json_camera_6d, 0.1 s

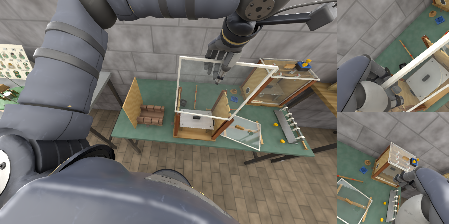R 491 -102 243, 0 55 83, 36 -78 52, 96, tips 15 -12 123, 21 106 124, 4 106 125, -13 107 122, -28 104 102. L 162 -112 362, -4 66 75, -24 72 -65, 0, tips 16 -34 126, 21 -49 122, 5 -48 121, -12 -74 122, -27 -76 109. Base. Head 21 56. Camera 1527, 0 -55 -83
{"right": {"position": [0.491, -0.102, 0.243], "rotation": [-0.934, -0.297, 0.198, 0.357, -0.778, 0.517], "gripper": 0.096, "thumb": [0.015, -0.012, 0.123], "index": [0.021, 0.106, 0.124], "middle": [0.004, 0.106, 0.125], "ring": [-0.013, 0.107, 0.122], "little": [-0.028, 0.104, 0.102]}, "left": {"position": [0.162, -0.112, 0.362], "rotation": [0.970, 0.205, -0.130, -0.239, 0.720, -0.652], "gripper": 0.000, "thumb": [0.016, -0.034, 0.126], "index": [0.021, -0.049, 0.122], "middle": [0.005, -0.048, 0.121], "ring": [-0.012, -0.074, 0.122], "little": [-0.027, -0.076, 0.109]}, "base": [0.000, 0.000, 0.000], "head": [0.365, 0.985]}

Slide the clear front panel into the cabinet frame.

{"right": {"position": [0.490, -0.102, 0.242], "rotation": [-0.934, -0.297, 0.198, 0.357, -0.779, 0.516], "gripper": 0.096, "thumb": [0.015, -0.012, 0.123], "index": [0.021, 0.106, 0.124], "middle": [0.004, 0.106, 0.125], "ring": [-0.013, 0.107, 0.122], "little": [-0.028, 0.104, 0.102]}, "left": {"position": [0.185, -0.124, 0.371], "rotation": [0.982, 0.157, -0.106, -0.188, 0.730, -0.657], "gripper": 0.000, "thumb": [0.016, -0.064, 0.115], "index": [0.019, -0.034, 0.114], "middle": [0.005, -0.036, 0.112], "ring": [-0.012, -0.074, 0.122], "little": [-0.027, -0.076, 0.109]}, "base": [0.000, 0.000, 0.000], "head": [0.363, 0.984]}
